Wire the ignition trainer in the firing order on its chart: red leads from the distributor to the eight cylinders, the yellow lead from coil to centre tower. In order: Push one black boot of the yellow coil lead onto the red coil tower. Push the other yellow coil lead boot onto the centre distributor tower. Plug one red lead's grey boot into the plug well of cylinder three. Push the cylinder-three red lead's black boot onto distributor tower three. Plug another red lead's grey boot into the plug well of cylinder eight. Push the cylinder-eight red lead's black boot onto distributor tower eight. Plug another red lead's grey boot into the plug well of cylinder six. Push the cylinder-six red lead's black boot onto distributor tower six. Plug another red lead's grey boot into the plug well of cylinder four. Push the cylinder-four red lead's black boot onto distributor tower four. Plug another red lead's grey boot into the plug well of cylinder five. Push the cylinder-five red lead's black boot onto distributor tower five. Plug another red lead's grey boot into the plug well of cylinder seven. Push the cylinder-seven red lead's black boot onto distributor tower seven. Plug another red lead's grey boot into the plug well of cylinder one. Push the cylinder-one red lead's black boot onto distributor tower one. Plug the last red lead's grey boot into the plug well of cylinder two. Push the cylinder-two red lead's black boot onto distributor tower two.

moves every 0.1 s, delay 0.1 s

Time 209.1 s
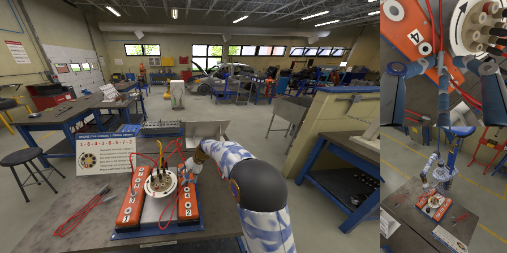C527 R492641374468594513444470577034t500475646i521513646m478512646e527554292

R486509507506486475500
R486510507506486475500
R486511507506485474500e461517502
R489509504504489480500
R494505501502495490500
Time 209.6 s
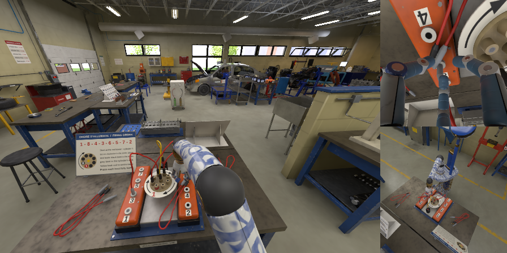C527 R486645378505598520419492558034t500475646i521513646m478512646e511560293

hold
hold
hold
R500500499
hold
R500501499
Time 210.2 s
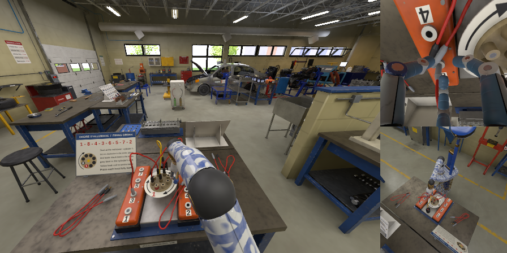C527 R486646378507598521418494557034t500475646i521513646m478512646e509561293

R500501499
hold
hold
R501496481499510502500
R501493462498521503500
R499491452497526504500
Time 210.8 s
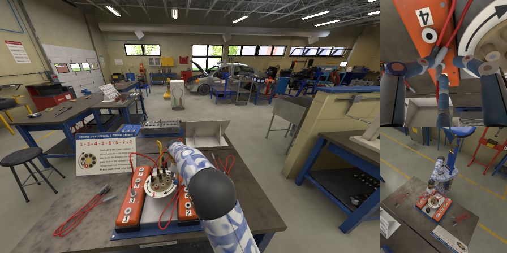C527 R486645373507598519424493565034t500475646i521513646m478512646e510557287

R496494453497527504500
R491499456496528504500
R485503456496529504500
R481506457496529504500
R480509458496529504500
